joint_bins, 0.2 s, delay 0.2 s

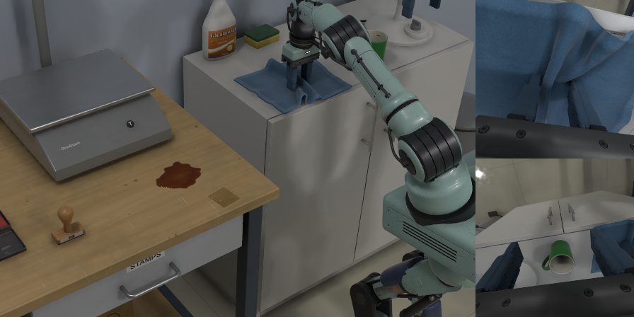R joints -24 5 -13 90 -20 81 12, 338 -216 1048, 0 0 -100, 0 100 0, 94. L joints -15 59 6 49 -29 71 26, 514 32 816, 1 0 -100, 0 100 0, 39. Torso joints 275. Camera -879 1295 1941, 64 -49 -60, -59 -81 3

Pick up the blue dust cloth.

128 128 128 128 128 128 128 255 128 126 128 131 128 125 130 52 128
